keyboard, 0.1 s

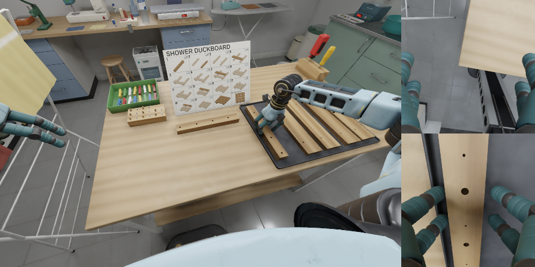R 297 518 430, 0 100 0, 97 0 26, 48, tips 19 -32 131, 19 32 131, -19 32 131, -19 -32 131. L -393 279 173, 0 100 0, 90 0 44, 112, tips 19 66 131, 19 -66 131, -19 -66 131, -19 66 131. Base. Head -14 53. Camera 553, 0 80 61, 100 0 0

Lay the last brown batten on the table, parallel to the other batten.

R> x7 thumb 0 5 0 index 0 -5 0 middle 0 -5 0 ring 0 5 0
